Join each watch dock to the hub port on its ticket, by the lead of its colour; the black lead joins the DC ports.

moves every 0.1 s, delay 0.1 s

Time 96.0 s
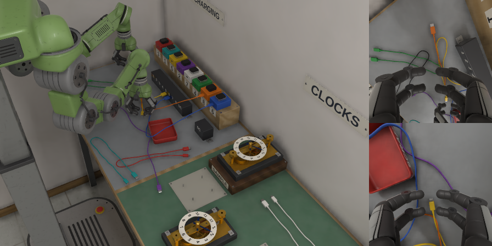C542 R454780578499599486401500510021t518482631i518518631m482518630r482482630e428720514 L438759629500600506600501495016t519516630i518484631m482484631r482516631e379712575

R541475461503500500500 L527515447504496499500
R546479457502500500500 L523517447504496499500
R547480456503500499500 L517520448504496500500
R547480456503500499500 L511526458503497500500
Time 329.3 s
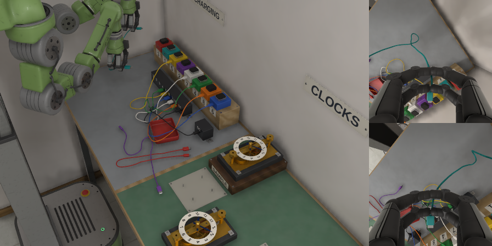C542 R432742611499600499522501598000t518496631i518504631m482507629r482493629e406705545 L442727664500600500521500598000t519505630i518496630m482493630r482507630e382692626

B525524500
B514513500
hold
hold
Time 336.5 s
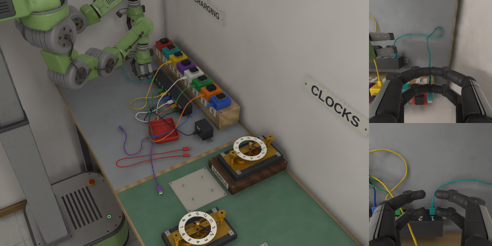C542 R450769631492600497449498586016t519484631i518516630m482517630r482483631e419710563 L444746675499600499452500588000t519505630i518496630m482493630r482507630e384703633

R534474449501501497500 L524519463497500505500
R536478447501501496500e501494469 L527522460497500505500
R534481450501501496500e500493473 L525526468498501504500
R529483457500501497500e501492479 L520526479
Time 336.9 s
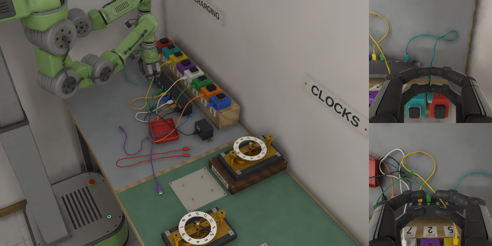C542 R464759610497600500450498587016t519484631i518516630m482516630r482484631e418708549 L454755660490599495452499588000t519505630i518496630m482493630r482507630e392705630

R521488468500501498500 L513522490499500500500
R514492479499501498500 L508515498
R507496489 L503508501
hold
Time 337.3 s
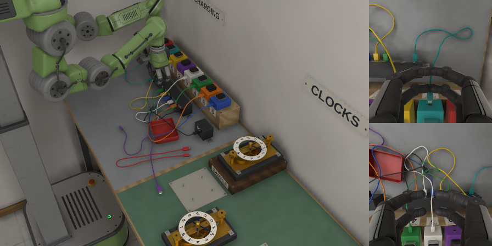C542 R472754598500600501451499587016t519484631i518516630m482516630r482484631e418707545 L460764656489599494453500588000t519505630i518496630m482493630r482507630e396708630

hold
L499499500500500500500
hold
hold
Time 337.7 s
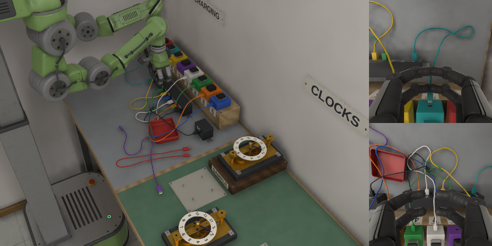C542 R473754598500600500451500587016t519484631i518516630m482516630r482484631e418706545 L460764656489599494453500588000t519505630i518496630m482493630r482507630e396708630

hold
hold
L499499500
R499499500
L499499500
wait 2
L502499502
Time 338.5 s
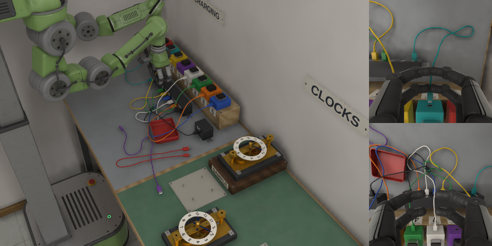C542 R473754598500600500451500587016t519484631i518516630m482516630r482484631e418706545 L460764657489599494453500588000t519505630i518496630m482493630r482507630e396708630

L504499503
L505499503501499500500
L503501501
L502502501500500500500
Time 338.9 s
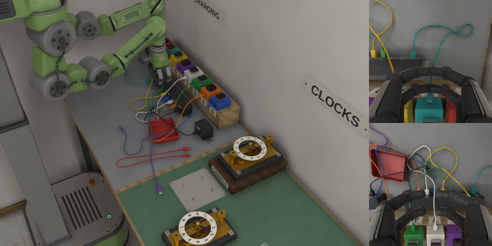C542 R473754598500600500451500587016t519484631i518516630m482516630r482484631e418706545 L462764658489599495452499588000t519505630i518496630m482493630r482507630e398707631

L501502501
L501502501
L502501500
L502500501
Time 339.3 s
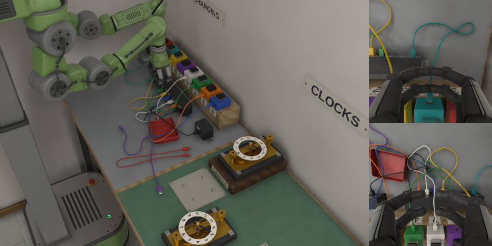C542 R473754598500600500451500587016t519484631i518516630m482516630r482484631e418706545 L463765658489599494452499588000t519505630i518496630m482493630r482507630e399707632

L502499501
L504498502
L506497503
L507496504
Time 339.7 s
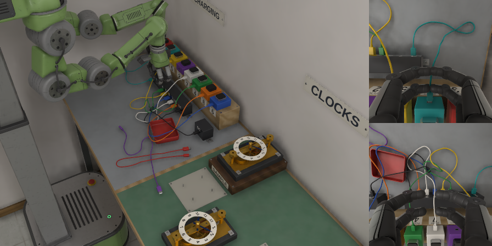C542 R472754598500600500451500587016t519484631i518516630m482516630r482484631e418706545 L464765659489599494452500588000t519505630i518496630m482493630r482507630e400706632

L506496504
L506496505
L507496505
L508496505
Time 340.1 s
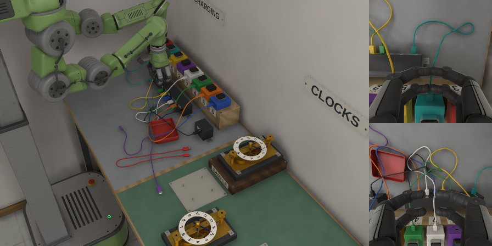C542 R472754598500600500451500587016t519484631i518516630m482516630r482484631e418706545 L464765659488599494452500588000t519505630i518496630m482493630r482507630e402705633

Lt499478480
Lm500533467
hold
L507496505t499479481m500533468
L503498503t500485487i500524479m500526478r500474478
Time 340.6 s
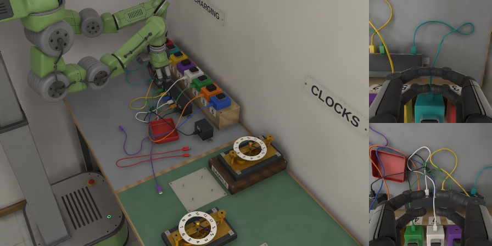C542 R472754598500600500451500587016t519484631i518516630m482516630r482484631e418706545 L465765659488599494452500588000t518505630i518496630m482493630r482507630e402705633

L499499500500500500500t500499496i500506494m500508493r500492493
L499499499t500510500i500490500m500493499r500507499
L498498499t500510501i500488501m500491500r500510500
L495490498m500489501r500511501
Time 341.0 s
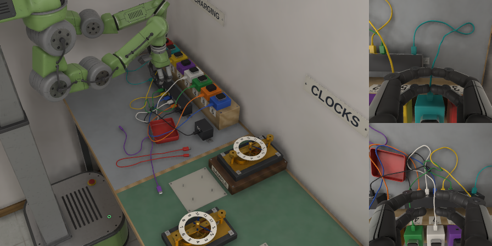C542 R473754598500600500451500587016t519484631i518516630m482516630r482484631e419706545 L465765659488599494452500588006t518512629i518490629m482489629r482511629e401706633

L491480495500499500500m500494501r500507501
L489467493500496500500m500498501r500502501
L488460491500490499500r500499500
Re501501501 L486472488501474498500m500501500e485493493
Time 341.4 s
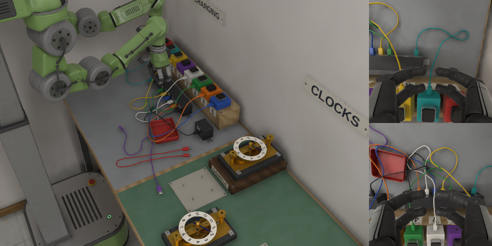C542 R473754598500600500451500587016t519484631i518516630m482516630r482484631e418706545 L461753657490599493446500584015t518516630i518484630m482483631r482517631e397703631

L483490484502459498500e479506490
L483503483503452499500e477515488
L484508484503452499500e477519488
L485509486504452499500
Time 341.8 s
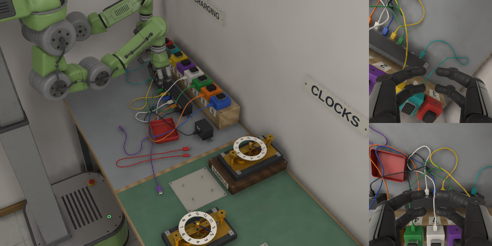C542 R473754598500600500451500587016t519484631i518516630m482516630r482484631e418707545 L454752650498600494406500533015t518516630i518484630m482484630r482517630e386708626

L485509488504452500500
L486509490503456500500
L488508491503462500500e488510492
L491505494502472501500
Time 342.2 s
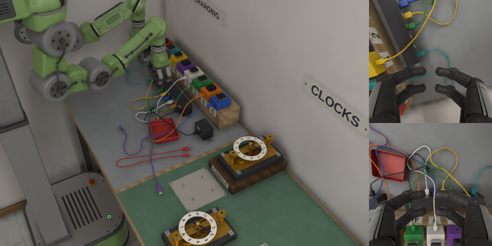C542 R473754598500600500451500587016t519484631i518516630m482516630r482484631e418707545 L449756646501600499405500470015t518516630i518484630m482484630r482516630e379716621

L494503496501482501500
L497502498501491500500
L499500499500497500500
hold
